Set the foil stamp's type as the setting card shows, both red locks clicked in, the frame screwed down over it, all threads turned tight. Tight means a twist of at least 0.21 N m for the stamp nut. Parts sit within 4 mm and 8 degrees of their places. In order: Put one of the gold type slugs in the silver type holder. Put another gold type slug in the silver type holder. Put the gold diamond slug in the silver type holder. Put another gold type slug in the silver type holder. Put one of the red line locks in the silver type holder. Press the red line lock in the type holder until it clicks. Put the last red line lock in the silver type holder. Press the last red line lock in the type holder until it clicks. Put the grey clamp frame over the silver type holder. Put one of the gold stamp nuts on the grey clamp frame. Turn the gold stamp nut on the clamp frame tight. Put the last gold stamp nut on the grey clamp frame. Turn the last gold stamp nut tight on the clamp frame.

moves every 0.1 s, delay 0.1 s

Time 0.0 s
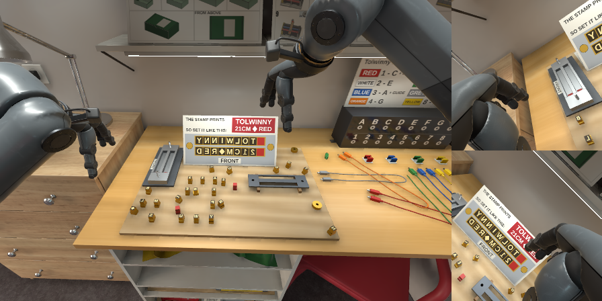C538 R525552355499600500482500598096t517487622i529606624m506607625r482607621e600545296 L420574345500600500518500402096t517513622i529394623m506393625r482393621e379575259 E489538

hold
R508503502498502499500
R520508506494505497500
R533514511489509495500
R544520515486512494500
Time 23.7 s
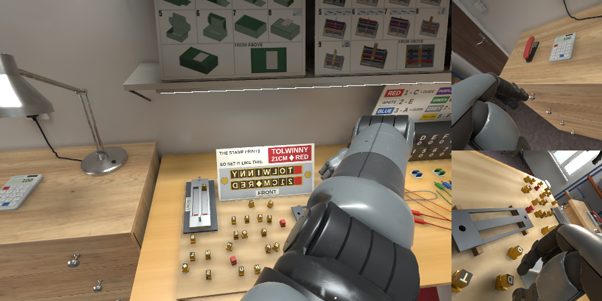C538 R592637383482597515415493449007t517530623i525563625m506544575r487541567e571554330 L361573269500600500577500436096t517513622i529394623m506393625r482393621e385575177 E449538

hold
hold
hold
R500503497500499500500t500498500i500502500
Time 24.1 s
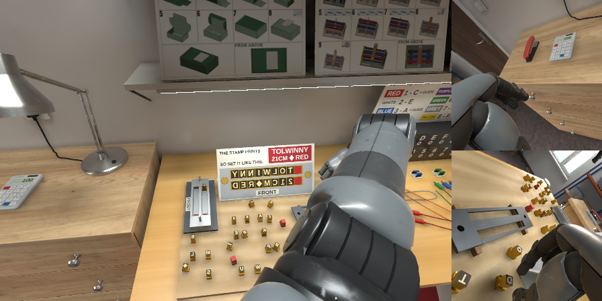C538 R592637383483597516414493449007t517530623i525563625m506544575r487541567e571553331 L361574269500600500577500436096t517513622i529394623m506393625r482393621e386575177 E449538

R500506495
R500510495
R500511497
R500509499
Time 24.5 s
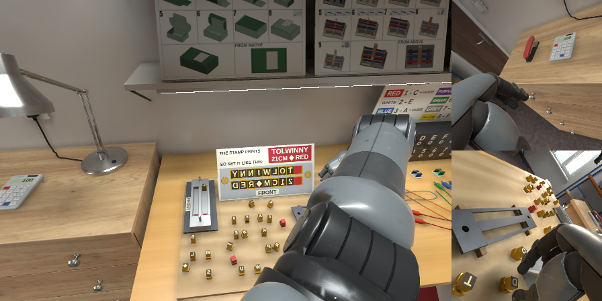C538 R592639382483597516415493448009t516528623i525564625m506544575r487541567e571553331 L361574269500600500577500436096t517513622i529394623m506393625r482393621e386575177 E449538

R500506500
R500503500
hold
hold
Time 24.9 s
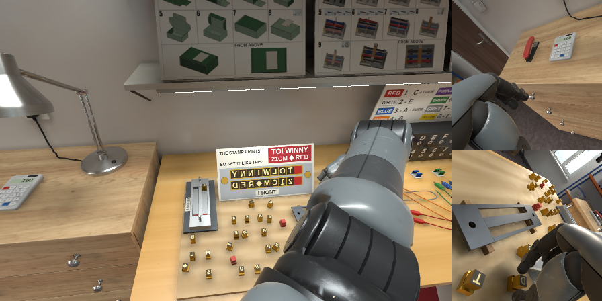C538 R592642381483597516415493448010t516528623i525565625m506544575r487541567e571556330 L361574269500600500577500436096t517513622i529394623m506393625r482393621e386575177 E449538

Rt501502500i500498500
Rt500504500i499496500
hold
Rt500503500i500495500
Rt500503500i499495500
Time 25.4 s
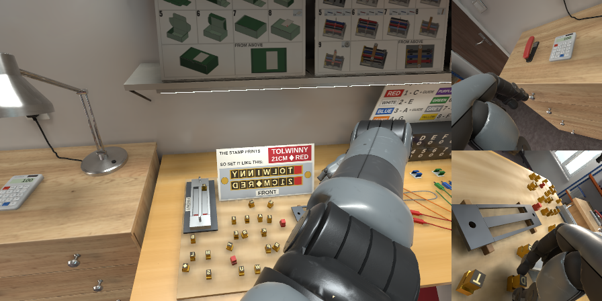C538 R592642381483597516415493448005t517531623i525561625m506544575r487541567e571556330 L361574269500600500577500436096t517513622i529394623m506393625r482393621e386575177 E449538

Ri499495500
R500498500t500501501i500500499
R500486500t501503499i500495498m500500499r500500499
R501473498500499500500t501509497i499491496m500500497r500500497
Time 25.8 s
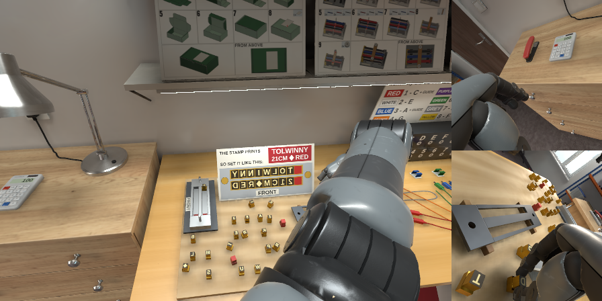C538 R592642381483597516415493448002t516532624i524558625m506544575r487541567e571556330 L361574269500600500577500436096t517513622i529394623m506393625r482393621e386575177 E449538

R504472488500493500500t502512496i499487496
R504477476500486500500i499489496m500500497r500500497
R490478469500480500500t502512497i499489496m500500497r500500497
R473478467500475500500m500500497r500500497
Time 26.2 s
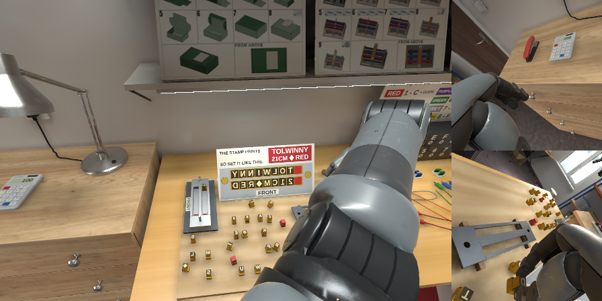C538 R594632376482597515420494440000t516533623i524556624m506544572r487541564e572543329 L361574269500600500577500436096t517513622i529394623m506393625r482393621e386575177 E449538

R457482473499472500500m500500497r500500497
R447487482499472500500t503512496m500500497r500500497
R443492490499472501500
R442495495499472501500m500500497r500501497
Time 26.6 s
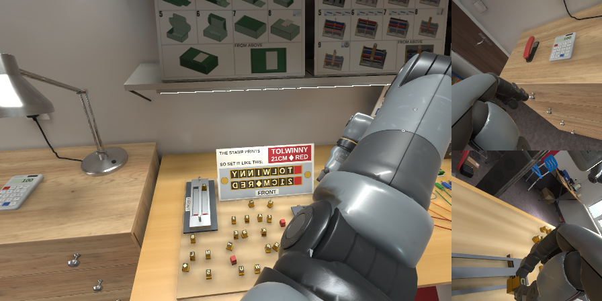C538 R577624365478597507449495414000t515534623i524556624m506544568r487541560e572525323 L361574269500600500577500436096t517513622i529394623m506393625r482393621e386575177 E449538

R441497497499472500500
R441498498499473500500m500500497
R441499499499473500500m500501498r500501499
R440500501499473500500
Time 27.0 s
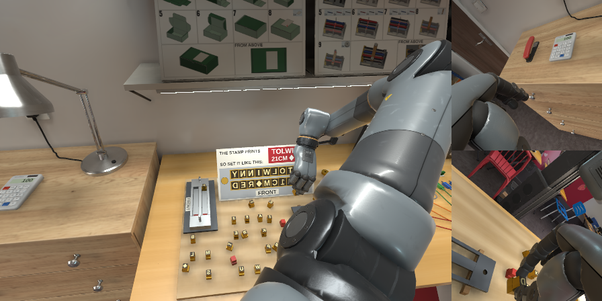C538 R551623363477597496489493401000t516534623i524556624m506544565r487542557e570524323 L361574269500600500577500436096t517513622i529394623m506393625r482393621e386575177 E449538

R440500502499473500500
R441501503500473500500
R441501504500473500500
R441502505500473500500e465531528
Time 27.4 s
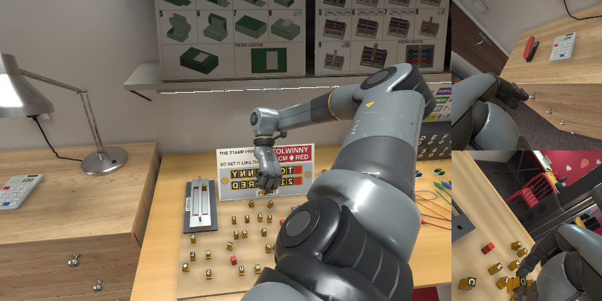C538 R525624363481597486529492405000t516534623i524556624m506545564r486542557e565535332 L361574269500600500577500436096t517513622i529394623m506393625r482393621e386575177 E449538

R441503507500473500500e458529526
R441503509500473500500
R442505511500473500500
R443506514500473500500
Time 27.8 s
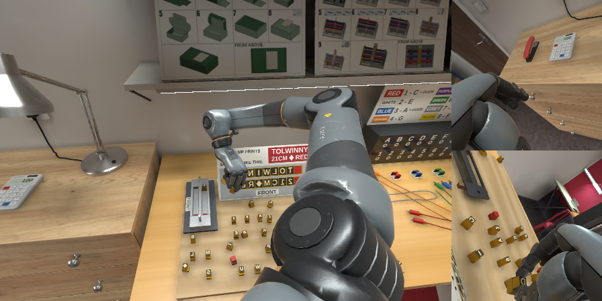C538 R499625366488597479565491425000t516534623i524556624m506545564r486542557e547548344 L361574269500600500577500436096t517513622i529394623m506393625r482393621e386575177 E449538

R445508518500473500500e432510508
R448509521501474500500e428501502
R460508521502478501500
R474509518501484501500
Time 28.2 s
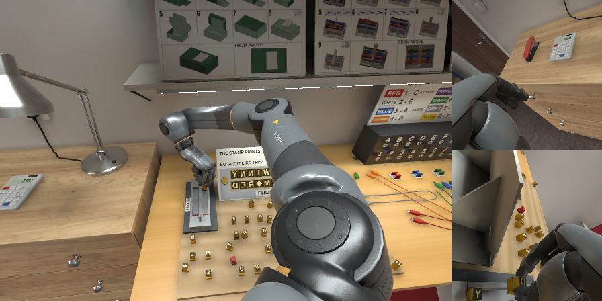C538 R475628374498597475590491457000t516534623i524556624m506545564r486542557e518555348 L361574269500600500577500436096t517513622i529394623m506393625r482393621e386575177 E449538

R489515511501492500500
R499521504t504512497
R503516501
hold
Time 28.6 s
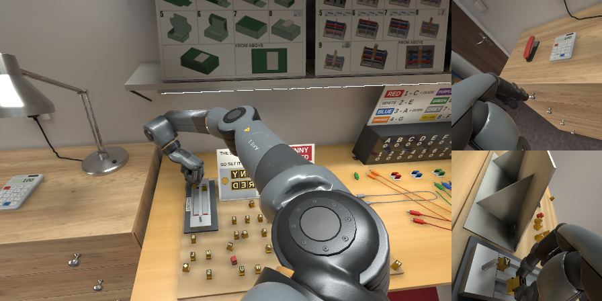C538 R468635379502597476595491471000t516534623i524556624m506545564r486542557e505559346 L361574269500600500577500436096t517513622i529394623m506393625r482393621e386575177 E449538

R500501500
hold
hold
R502499502500503501500
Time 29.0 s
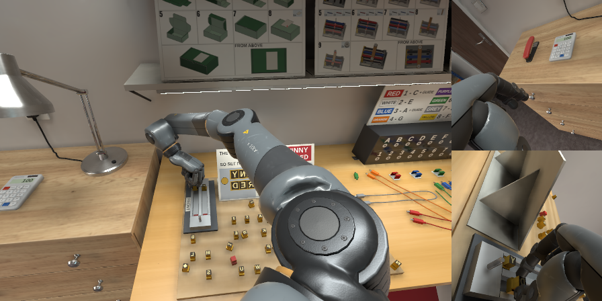C538 R468636379501597476595491471000t516534623i524557624m506545564r486542557e505560345 L361574269500600500577500436096t517513622i529394623m506393625r482393621e386575177 E449538

R502499503500506501500
R502500503500505500500
R501502501
R500504500
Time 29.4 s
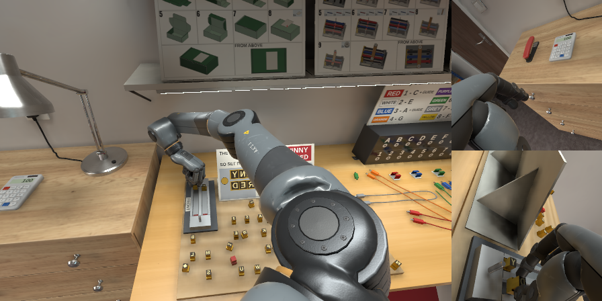C538 R469636380499597476593492465000t516534623i524557624m506545564r486542557e505560345 L361574269500600500577500436096t517513622i529394623m506393625r482393621e386575177 E449538

R499506499
R500507499
R500507500
R500504502
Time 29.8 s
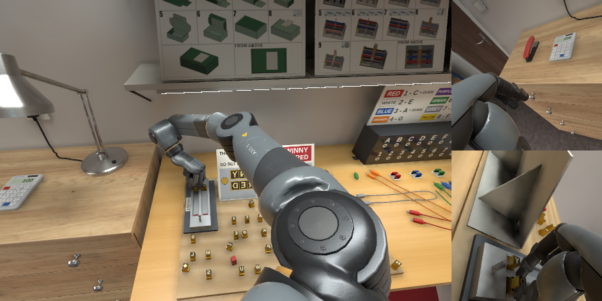C538 R469639379500597476593492465000t516534623i524557624m506545564r486542557e504562345 L361574269500600500577500436096t517513622i529394623m506393625r482393621e386575177 E449538

R499501502
hold
R500500501
Rt505512496
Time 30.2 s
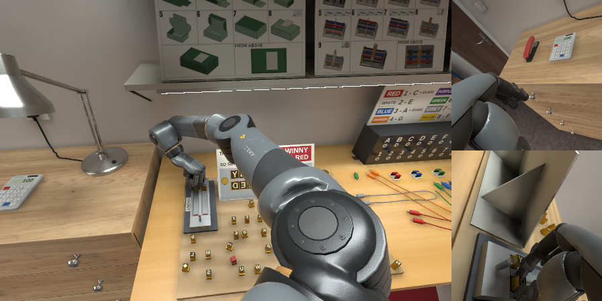C538 R469640380500597476593492465000t516534623i524557625m506545564r486542557e503562345 L361574269500600500577500436096t517513622i529394623m506393625r482393621e386576177 E449538

hold
Rt504509497i499491497
Rt501503499i500497499
Rt500499500i500501500
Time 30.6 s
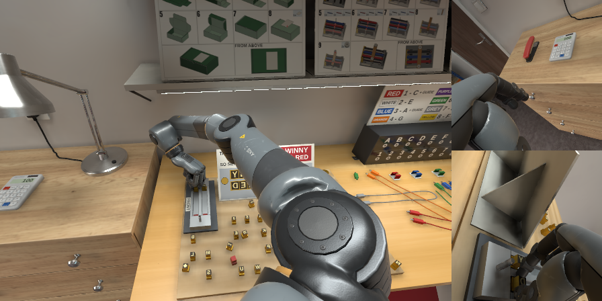C538 R469640380500597476593492465001t516534623i524557625m506545564r486542557e503562345 L361574269500600500577500436096t517513622i529394623m506393625r482393621e386576177 E449538

Rt500499500i500501500
Rt500498500i500502500
Rt500498500i500502500
Rt500497500i500502500
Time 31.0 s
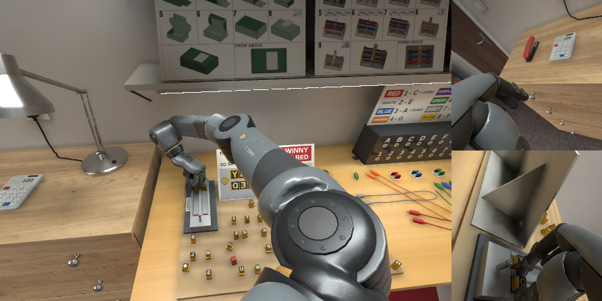C538 R469640380500597476593492465004t516532623i525559625m506545564r486542557e503562344 L361574269500600500577500436096t517513622i529394623m506393625r482393621e386575177 E449538

Ri500502500
R500499500i500502500
R500489500
R500479498500502500500t500501500i500502500
